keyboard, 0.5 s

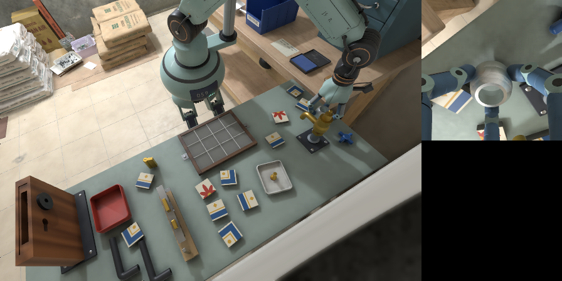R 350 602 471, -1 100 0, -58 0 -82, 40, tips 0 -28 146, 24 13 146, -25 14 146. Base. Camera 642, -7 85 53, 100 9 0

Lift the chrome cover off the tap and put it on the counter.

> f13 s1 x15
